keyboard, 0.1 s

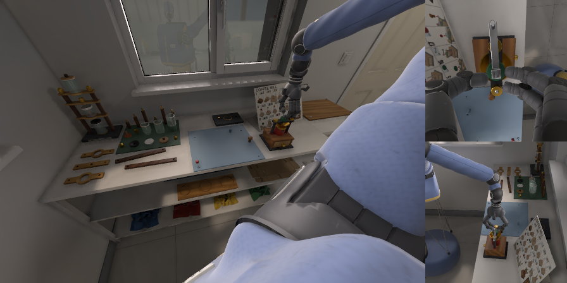R 412 421 708, 6 100 -3, 8 -3 -100, 25, tips 0 -25 158, 15 23 160, -15 23 160. Base. Camera 627, 0 66 75, 100 0 0

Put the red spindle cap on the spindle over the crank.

> a15 r5 s6 e2
